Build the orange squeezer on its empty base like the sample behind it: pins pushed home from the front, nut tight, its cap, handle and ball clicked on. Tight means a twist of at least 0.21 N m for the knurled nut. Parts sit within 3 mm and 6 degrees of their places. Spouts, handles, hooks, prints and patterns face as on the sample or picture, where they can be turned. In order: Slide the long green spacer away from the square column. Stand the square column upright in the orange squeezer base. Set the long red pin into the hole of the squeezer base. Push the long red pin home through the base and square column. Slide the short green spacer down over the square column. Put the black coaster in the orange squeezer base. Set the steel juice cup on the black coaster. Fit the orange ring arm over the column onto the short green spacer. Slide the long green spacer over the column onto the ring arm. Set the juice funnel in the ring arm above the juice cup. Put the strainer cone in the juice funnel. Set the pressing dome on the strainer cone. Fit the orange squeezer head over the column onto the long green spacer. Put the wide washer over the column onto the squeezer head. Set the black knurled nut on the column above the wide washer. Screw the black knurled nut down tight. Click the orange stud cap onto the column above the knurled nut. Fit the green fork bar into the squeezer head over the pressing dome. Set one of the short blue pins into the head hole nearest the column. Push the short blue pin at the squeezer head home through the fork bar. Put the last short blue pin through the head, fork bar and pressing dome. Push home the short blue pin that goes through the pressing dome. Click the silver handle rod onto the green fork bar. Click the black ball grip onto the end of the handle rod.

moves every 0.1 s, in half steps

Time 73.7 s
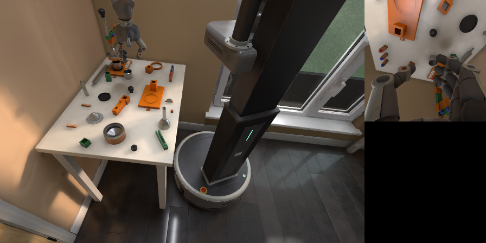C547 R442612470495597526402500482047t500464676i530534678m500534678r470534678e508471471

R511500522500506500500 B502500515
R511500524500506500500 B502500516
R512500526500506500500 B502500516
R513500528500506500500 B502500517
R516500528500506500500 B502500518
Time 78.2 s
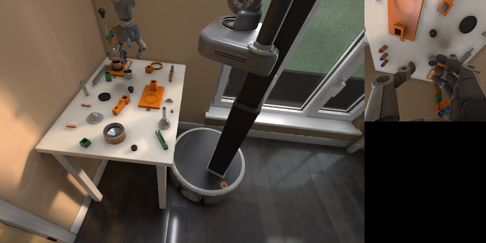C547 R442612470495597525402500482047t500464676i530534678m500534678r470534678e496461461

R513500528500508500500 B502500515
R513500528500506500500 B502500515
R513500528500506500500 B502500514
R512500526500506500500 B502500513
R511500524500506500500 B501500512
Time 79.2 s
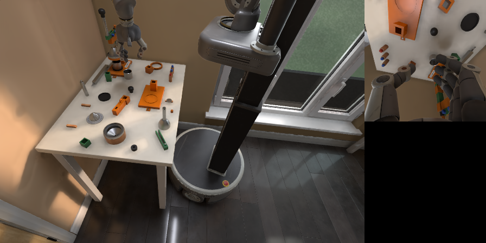C547 R442612472496597526401500483047t500464676i530534678m500534678r470534678e494459460

R507500517500504500500 B501500506
R507500512 B501500505
R504500509500502500500 B501500504
R503500508 B501500504
R503500508500502500500
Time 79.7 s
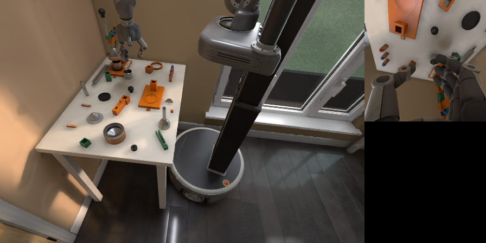C547 R443612473496597526401500484047t500464676i530534678m500534678r470534678e494459460

R503500508
R502500506
R501498504
R500498503500502500500
R501500502
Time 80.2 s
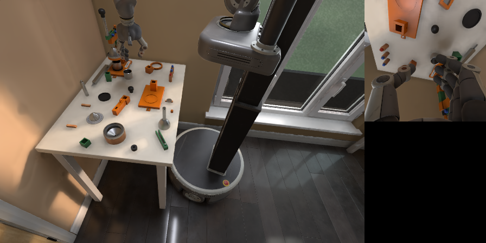C547 R443612474496597526401500485047t500464676i530534678m500534678r470534678e494459460

hold
hold
R491494502t500501500i500499501m500499501r500499501
R482488503t500503499i500499500m500499500r500499500
R466498508t500501500i500501500m500501500r500501500
R450514512i500499500m500499500r500499500
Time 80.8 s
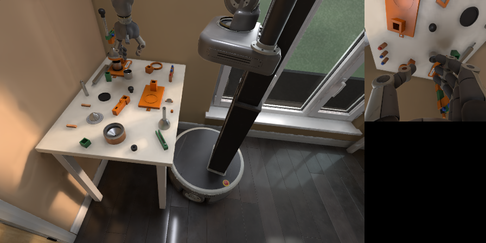C547 R439611475496597526401500485045t500465676i530533678m500533678r470533678e494460461

R429530515500498503500
R414536519500496503500i500499500m500499500r500499500
R409540518500496503500
R407540519
R407542519501496504500
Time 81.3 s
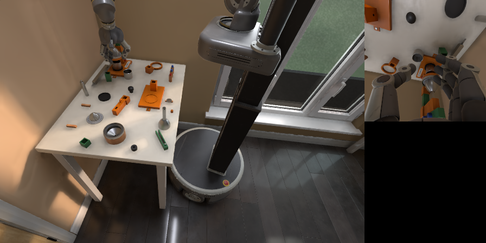C547 R416621480495597525401499483045t500465676i530533678m500533678r470533678e481476466

R411544518499496506500
R426544515
R441542514501498504500e474564512
R462542509501496504500e480552510
R479544505
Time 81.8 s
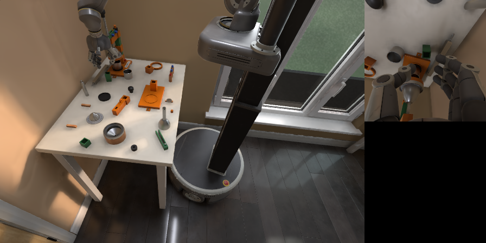C547 R398633484492597525402497481045t500465676i530533678m500533678r470533678e472495469

R490548503
R498548501
R500530500
R500510500
hold
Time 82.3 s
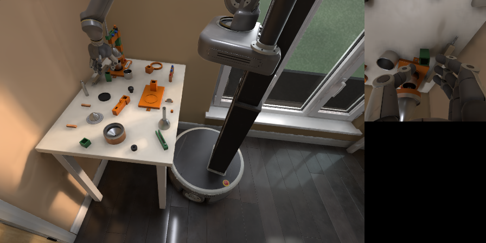C547 R397642484491596525402496480045t500465676i530533678m500533678r470533678e469503469

hold
hold
hold
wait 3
R502518499
R502534499
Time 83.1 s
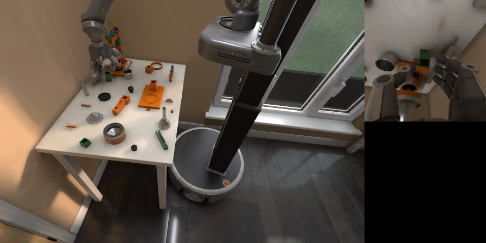C547 R397645484491597525402496480045t500465676i530533678m500533678r470533678e469504469

R502538499
R501532502
R501524502
R501518502
R500510500
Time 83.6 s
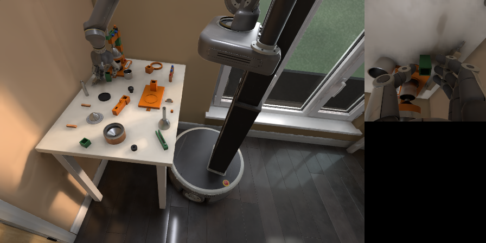C547 R397652484491596525402496480045t500465676i530533678m500533678r470533678e467510468

hold
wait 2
Rt500508500i500492500m500492500r500492500
Rt500512500i500488500m500488500r500488500
Rt500502500i500499500m500499500r500499500
Rt500506498i500497499m500497499r500497499
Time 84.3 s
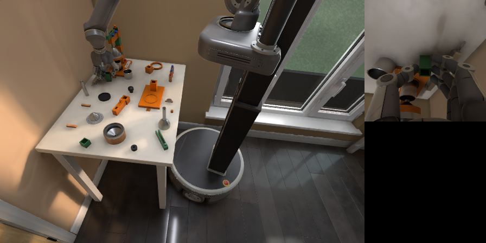C547 R397652484491596525402496480029t500472676i530525678m500525678r470525678e467510468

Rt500513496i500494498m500494498r500494498
Rt500520493i500488497m500488497r500488497
hold
Rt500514495m500486496
R500498500t500512496i500497499m500483495r500497499
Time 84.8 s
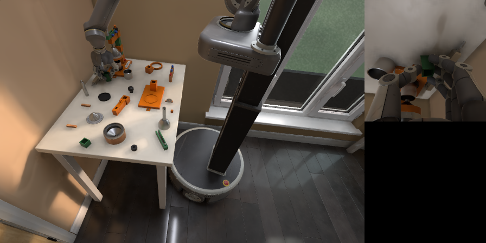C547 R397652484491596525402496480024t500481673i530516675m500528679r470516675e467510468

R500494500i500498500m500481495r500498500
R503490498i500498500r500498500
R510490493
R518494487t500510496
R525496479t500509498i500500501m500484496r500500501
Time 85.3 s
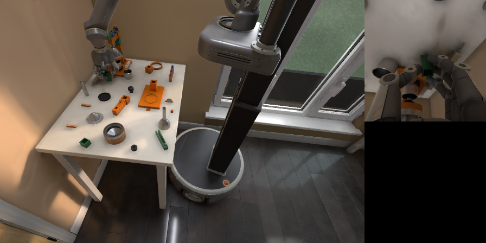C547 R399650483491596525402496480024t500481674i530513675m500528679r470513675e468507467

R533498473t500507498i500501501m500485496r500501501
R539498469t500506498i500502501m500486496r500502501
R540500470t500504499i500503501m500488497r500503501
R534504472t500502500i500504501m500489497r500504501
R526508481t500501500
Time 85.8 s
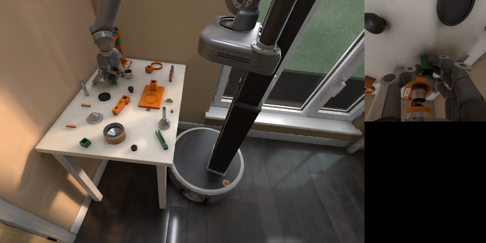C547 R408650475491596525402495480025t500479675i530515676m500527679r470515676e468500461

R516510485i500503501m500491498r500503501e499502498
R508508494t500502500e500504503
R504504499t500503499m500491497
hold
Rm500493498
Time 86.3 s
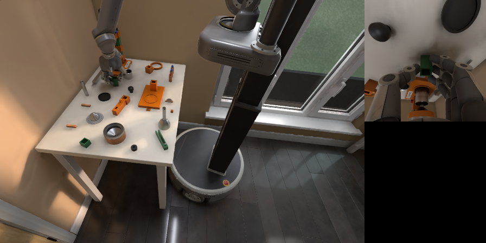C547 R411652473491596525402496480025t500476676i530518677m500525678r470519677e467500460

hold
Rt500502499m500497499
Rt500500501m500499500
Rt500499500i500502500m500501500r500502500
Rt500497500i500503500m500503500r500503500
Rt500496500i500505500m500504500r500505500
Rt500492499i500509500m500507499r500509500
Rt500491500i500511501r500511501
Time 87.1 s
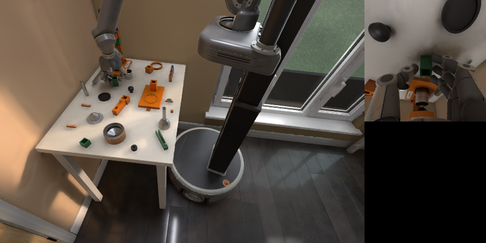C547 R411652473491596525402496480038t500470676i530526677m500531678r470526677e467500461

Rm500503500
Rt500497500
hold
R500484500i500501500r500501500
R500456500
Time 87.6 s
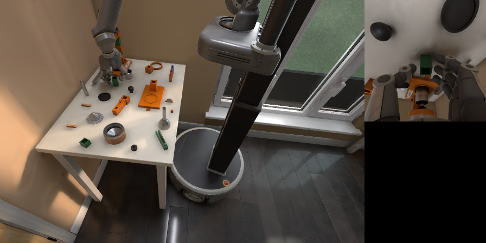C547 R411650473491596525402496480044t500466676i530532678m500533678r470532678e468499461

R500442500
R498450501497502500500
R489470506494506499500
R473484510493508500500
R453494517490512503500
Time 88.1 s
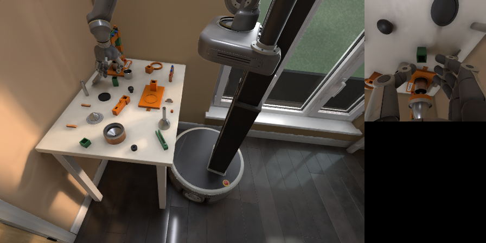C547 R408640474491597522401495484044t500466676i530532678m500533678r470532678e472493465

R431498524486518505500
R417500532484520505500
R411500534482520506500
R420502529483518507500
R437506522489514508500
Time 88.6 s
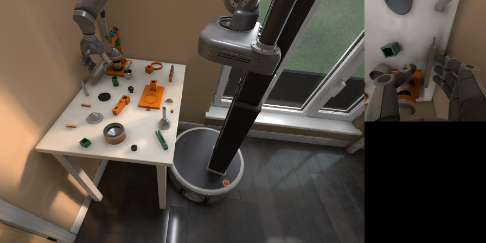C547 R385640482489599508401489504044t500466676i530532678m500533678r470532678e470509475

R455512516492512506500
R471518511494508505500
R485528506496504505500
R494538502
R499534498
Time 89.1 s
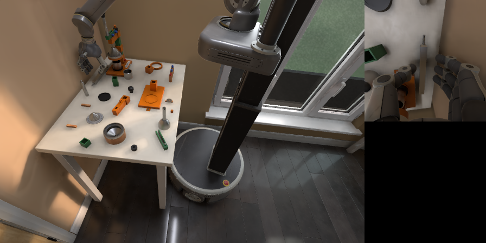C547 R379648484487599504401486510044t500466676i530532678m500533678r470532678e469521476

R500516500
hold
hold
R500500500
hold
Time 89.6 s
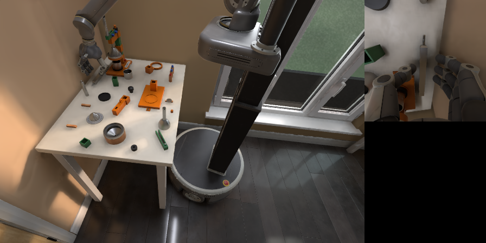C547 R379649484486599505401486510044t500466676i530532678m500533678r470532678e469522476

hold
hold
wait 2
R500518500t500501500i500499500m500499500r500499500
R502536499t500510498i500495499m500495499r500495499
R502540499t500504500i500496500m500496500r500496500
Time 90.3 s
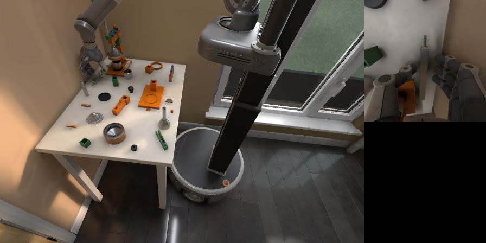C547 R379654484487599505401486510037t500470675i530530678m500530678r470530678e468526475

R500532500t500509498i500495499m500495499r500495499
R500524500t500519493i500489497m500489497r500489497
R500518500t500504499i500498499m500498499r500498499
Rt500494502i500502501m500501501r500502501e501514502
R500502500t500488504m500504502
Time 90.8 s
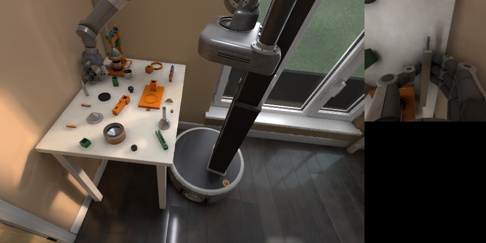C547 R379659484486599505401486510024t500478673i530525677m500525677r470525677e468531475

hold
Rt500493502
Rt500500501i500497500m500496500r500497500
Rt500508501i500489500m500490500r500489500
Rt500506499i500497499m500496499r500497499
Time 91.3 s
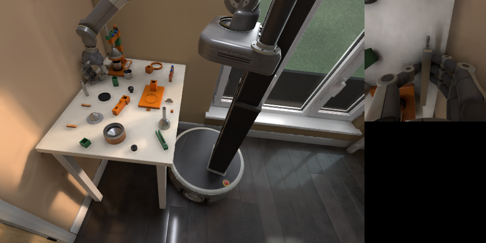C547 R379658484486599505401486510025t500475675i530523678m500523678r470523678e468531475

R500504500502500499500t500519493i500491497m500491497r500491497
R500504500t500527487i500487495m500487495r500488495
Rt500528486i500486495m500485494r500486495
Rt500528486i500484495m500483494r500484495
R500496500
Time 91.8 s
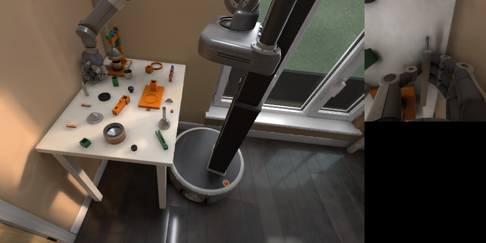C547 R379659484487599505401486510014t500482674i530519677m500519677r470519677e468532474

R500488500m500483494
R498480501i500484494r500484494
R498474501
R500474500
R500478500
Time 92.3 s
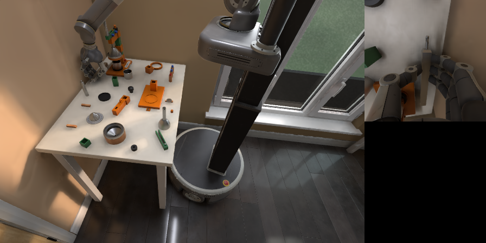C547 R379653484487599505401486510014t500482674i530519677m500519677r470519677e468527475

R502486499
hold
R500498500
hold
R500496497
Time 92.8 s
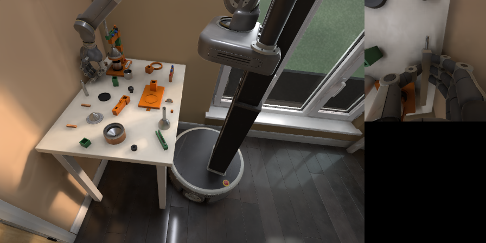C547 R379653484487599505401487510014t500482674i530519677m500519677r470519677e468526475

R502478489501500502500
R503458480502500506500e508448507
R505446474505498516500
R510444470506496525500
R513446470507494530500
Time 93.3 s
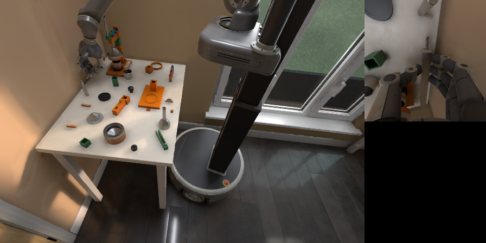C547 R380641478472596508404472507014t500482674i530519677m500519677r470519677e471509475

R515456474505492526500
R515466479502490523500
R515470484499490523500
R519470481497490522500
R523466481495488524500t500527487
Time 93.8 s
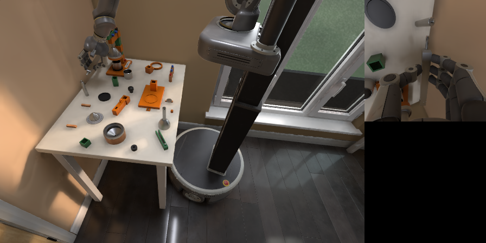C547 R385631472450587504413450499014t500482674i530519677m500519677r470519677e472490461

R521462482493486525500
R525460487491484524500
R539458489486480528500
R552454489480474530500
R558454487473472527500
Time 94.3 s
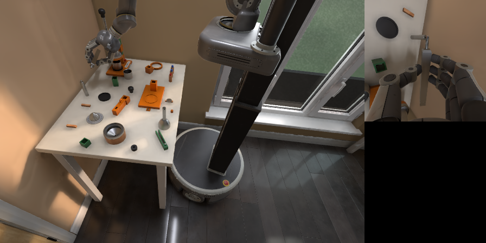C547 R393621468432572485428431493014t500481674i530519677m500519677r470519677e475481457

R563462491467470522500
R568468494462470516500
R572472499459472508500
R572476499458472504500
R571478502456474498500
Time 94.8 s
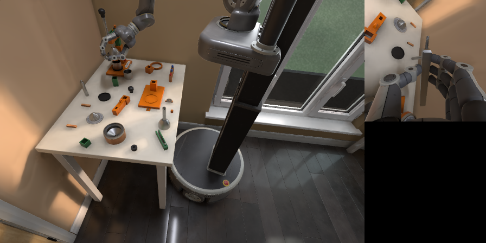C547 R414611465435549443438422504014t500481674i530519677m500519677r470518677e486483483

R570482503456478491500
R570482503458480487500
R568482502457482482500
R567482503459484478500
R565484504461486474500e519532539
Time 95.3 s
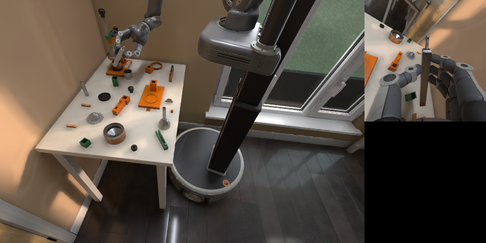C547 R434605465452530417424439522014t500481674i530519677m500519677r470518677e494491498

R566484501461488471500
R564486500465488469500
R564486502468488467500
R564488502469490465500
R568492502471490464500
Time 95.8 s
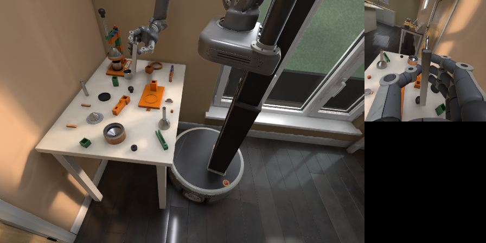C547 R452601465468515406407475528014t500481674i530519677m500519677r470518677e499498507

R572494504473490463500
R572498504478492467500
R564502502486494478500t500527487i500484494r500484493
R550506500493496490500
R530514500
